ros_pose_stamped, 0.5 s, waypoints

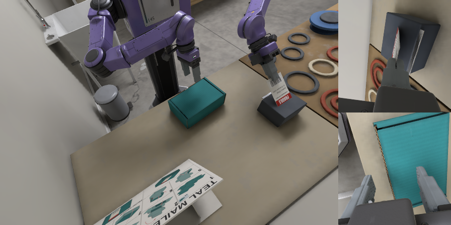R 468 -38 141, 21 3 -98, 97 12 21, 66. L 664 213 146, 77 6 -64, -64 -5 -77, 0. Base. Camera 927 -290 653, -55 13 -83, 44 88 -15
right_pose: {position: {x: 0.4676, y: -0.0375, z: 0.1409}, orientation: {x: 0.660, y: 0.743, z: 0.081, w: 0.070}}
right_gripper: {position: 0.0657}
left_pose: {position: {x: 0.6637, y: 0.2127, z: 0.1462}, orientation: {x: -0.664, y: 0.616, z: -0.288, w: 0.310}}
left_gripper: {position: 0.0003}
base: {forward: 0.0000, left: 0.0000, turn_left: 0.000}

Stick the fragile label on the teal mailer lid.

right_pose: {position: {x: 0.4686, y: -0.0375, z: 0.1401}, orientation: {x: 0.660, y: 0.744, z: 0.080, w: 0.069}}
left_pose: {position: {x: 0.6650, y: 0.2126, z: 0.1927}, orientation: {x: -0.665, y: 0.617, z: -0.287, w: 0.309}}
left_gripper: {position: 0.0000}
base: {forward: 0.0001, left: 0.0000, turn_left: 0.000}
